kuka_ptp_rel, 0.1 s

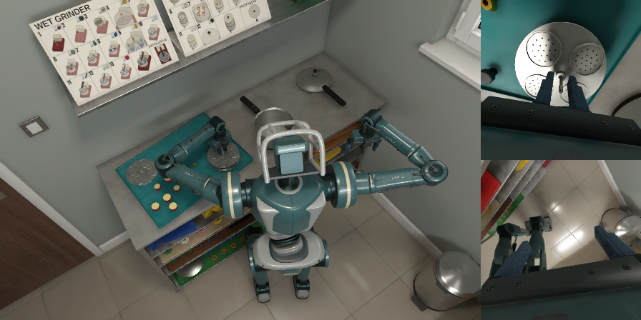R joints 35 103 -16 132 -69 97 -143, 275 -367 194, 0 0 -100, 0 -100 0, 110. L joints 85 59 -87 110 88 -90 93, 430 263 70, 0 -1 -100, 67 -74 0, 24. Torso joints 358. Base. Camera -614 140 1498, 57 2 -82, -7 -100 -7

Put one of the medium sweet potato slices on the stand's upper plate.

L: PTP_REL {A1 1.92, A2 0.18, A3 1.57, A4 -0.09, A5 2.03, A6 -2.68, A7 -0.14}
L: GRIP(54.5)
